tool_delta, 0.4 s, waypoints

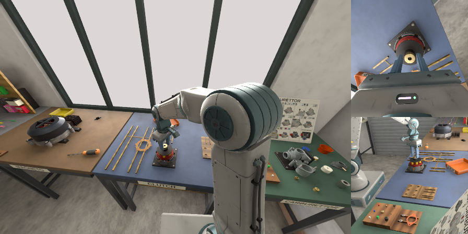R -59 510 423, 0 100 0, -63 0 -78, 37. Base. Camera 618, 0 60 80, 100 0 0

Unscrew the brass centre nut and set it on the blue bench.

R499500500500500434479 B500500500
